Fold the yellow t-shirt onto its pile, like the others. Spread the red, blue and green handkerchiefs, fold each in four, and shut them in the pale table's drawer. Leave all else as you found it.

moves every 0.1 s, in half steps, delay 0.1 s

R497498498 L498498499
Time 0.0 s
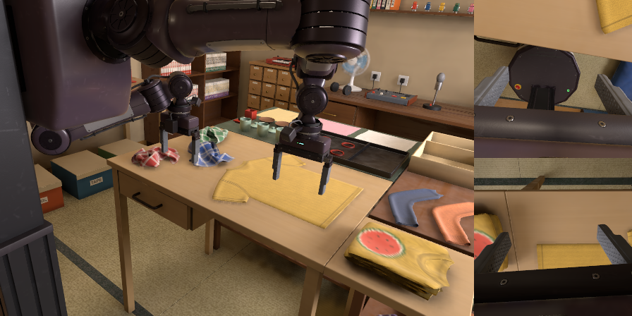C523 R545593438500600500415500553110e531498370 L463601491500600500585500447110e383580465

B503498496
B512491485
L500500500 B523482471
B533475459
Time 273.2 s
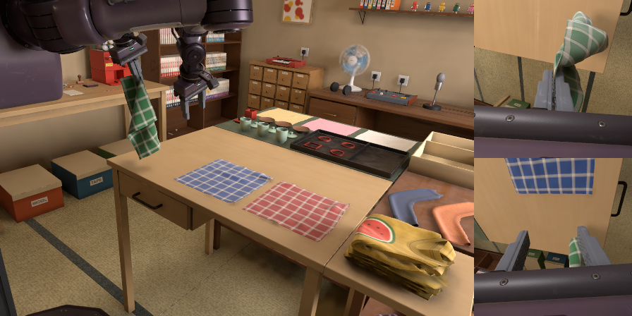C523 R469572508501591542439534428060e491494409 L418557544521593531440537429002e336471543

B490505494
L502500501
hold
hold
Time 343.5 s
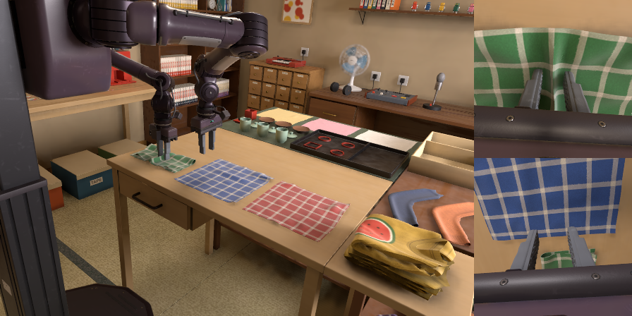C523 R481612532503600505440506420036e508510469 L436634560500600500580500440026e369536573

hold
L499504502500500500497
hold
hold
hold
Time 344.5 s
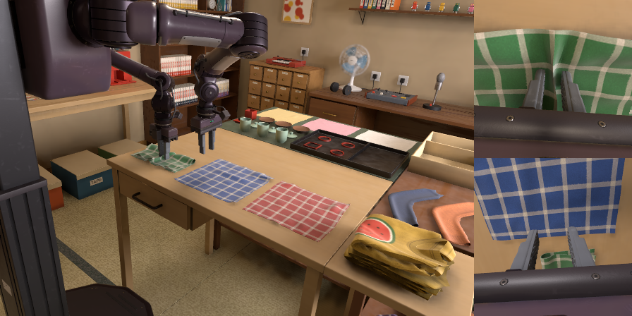C523 R481612532503600505440506420036e508510469 L437634561501600500580500439020e369536573

hold
hold
hold
L497504501500500500495
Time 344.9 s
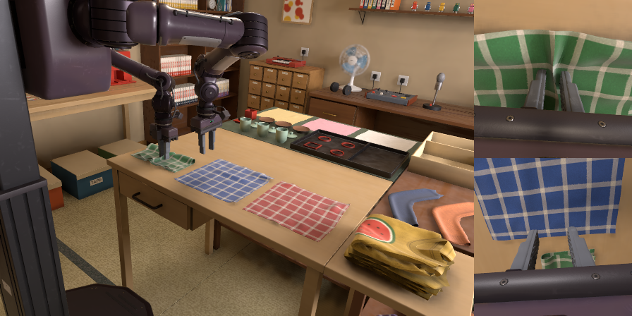C523 R481612532503600505440506420036e508510469 L437634561500600500579500439017e370535573

L499504502
hold
hold
L497504501500498500493
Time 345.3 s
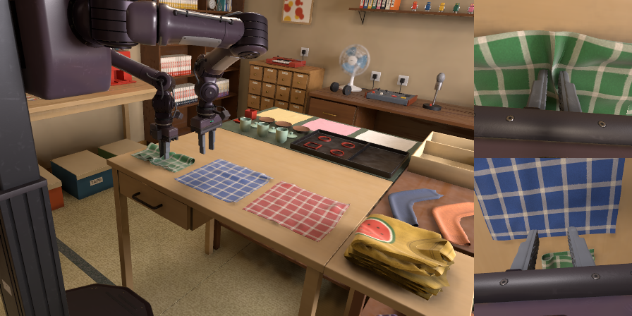C523 R481612532503600505440506420036e508510469 L437634561500600500579500439013e370535573

L499504502500498500493
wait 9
L497506501
hold
L497504501
hold
hold
hold
hold
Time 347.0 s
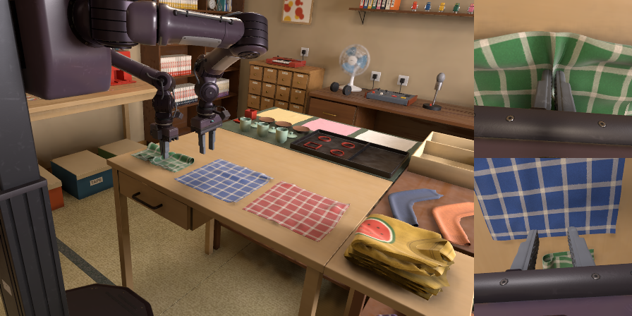C523 R481612532503600505440506420036e508510469 L437634561500600500580500440004e370536573

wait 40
L498502499501500498505
hold
hold
hold
hold
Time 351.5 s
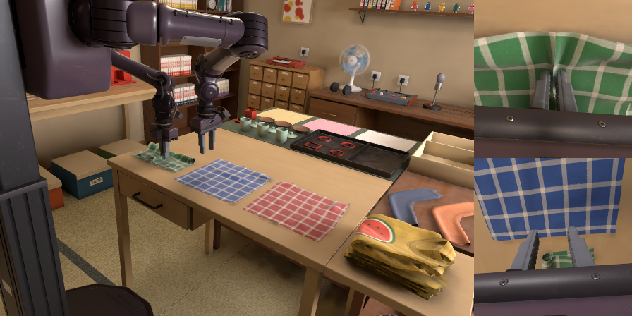C523 R481612532503600505440506420036e508510469 L437634561501600500580499440008e370536573

hold
L496504499500500500506
hold
L494504498
hold
L494504498500500500505
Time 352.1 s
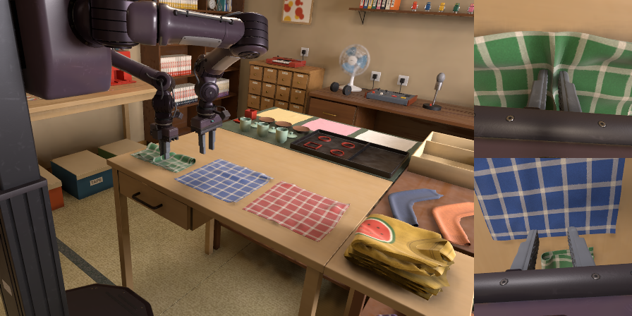C523 R481612532503600505440506420036e508510469 L437634561501600500580499440013e369536573

hold
hold
hold
L494506498501500503505
L493504496
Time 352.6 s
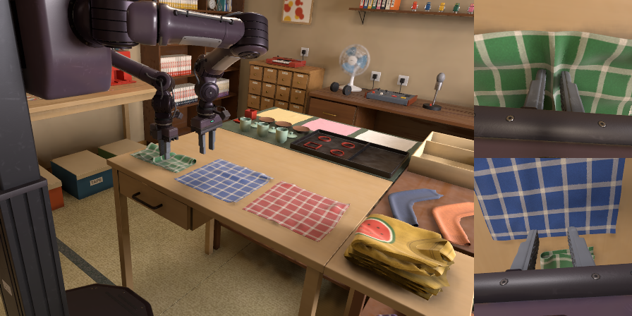C523 R481612532503600505440506420036e508510469 L437634561501600500580499440021e370536573

L493504496500500500500
hold
L495504497500500500505
hold
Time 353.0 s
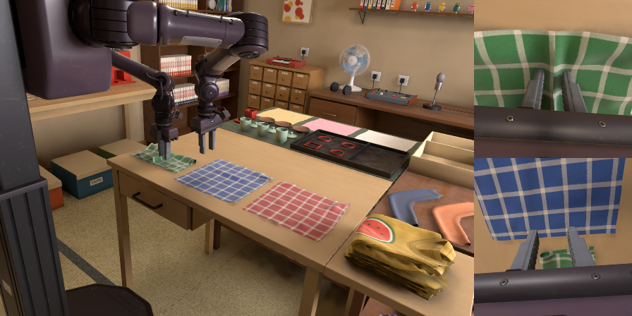C523 R481612532503600505440506420036e508510469 L437634561501600500580500440026e369536573

hold
hold
L492504497499500502505
hold
L495504497
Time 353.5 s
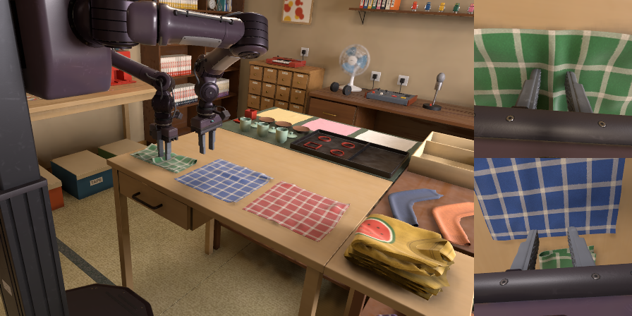C523 R481612532503600505440506420036e508510469 L437634561500600500580500440031e369536573

hold
L493504496500500500505
hold
hold
hold
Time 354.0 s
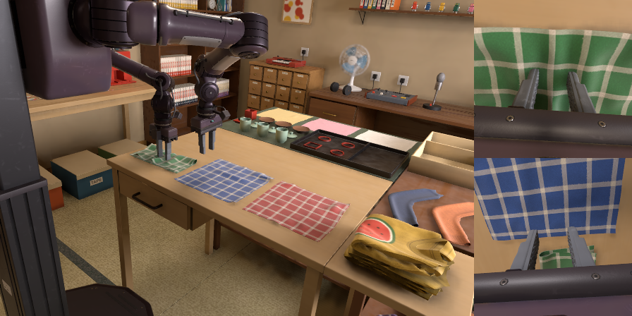C523 R481612532503600505440506420036e508510469 L437634561501600501580500440035e369536573

L495504497500500500506
L493506496
hold
L493504496
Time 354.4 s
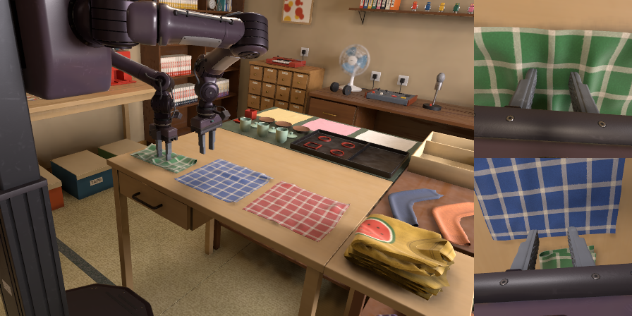C523 R481612532503600505440506420036e508510469 L437634560501600501580500440040e369536573

L493504496499500502505
hold
hold
L495506497
L493506496498500499506
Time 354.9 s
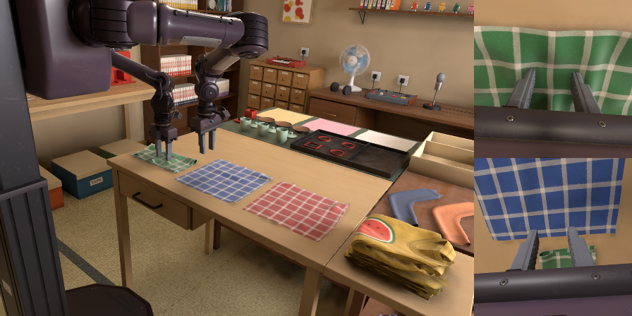C523 R481612532503600505440506420036e508510469 L436634560501600501580500440044e369536573

hold
L493504496
hold
L495506497
hold
L493506496
hold
